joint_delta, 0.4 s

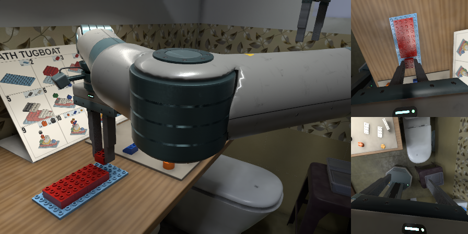R joints 123 41 -83 123 -53 99 -93, 406 -167 322, 0 0 -100, 0 -100 0, 128. L joints 80 75 -77 95 -92 94 -57, 539 569 58, 0 0 -100, 97 23 0, 30. Torso joints 680. Camera 32 829 385, 66 -65 -38, -68 -73 5

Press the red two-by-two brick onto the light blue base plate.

L498498499499498497502490
